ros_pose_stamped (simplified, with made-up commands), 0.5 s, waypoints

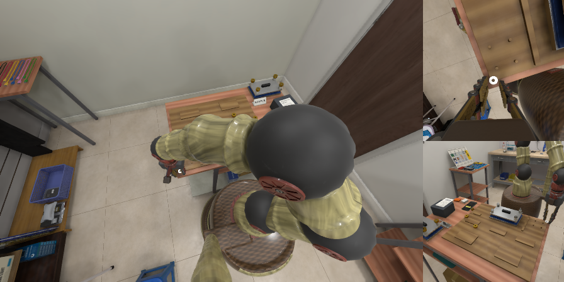R 285 289 30, 0 -1 -100, -24 -97 1, 28. Camera 37 181 763, 46 -10 -88, -21 -98 0
pose: {position: {x: 0.2846, y: 0.2889, z: 0.0295}, orientation: {x: 0.993, y: -0.120, z: 0.000, w: 0.003}}
gripper: {position: 0.0280}

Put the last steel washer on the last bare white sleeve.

pose: {position: {x: 0.2841, y: 0.2893, z: 0.0276}, orientation: {x: 0.993, y: -0.120, z: 0.000, w: -0.001}}
gripper: {position: 0.0180}
